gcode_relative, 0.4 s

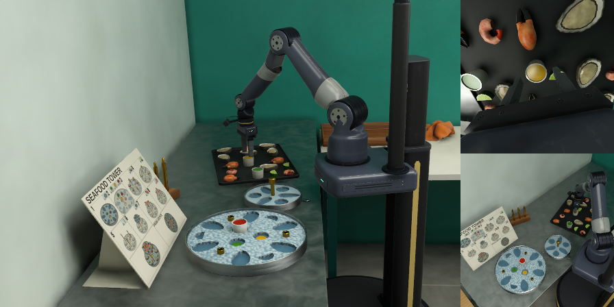R 390 -366 67, 0 1 -100, 27 -96 0, 64. Base. Camera 587 1719 761, -6 -95 -32, -99 8 -7

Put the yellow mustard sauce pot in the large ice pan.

G91 G1 X0.3 Y1.6 Z-0.4
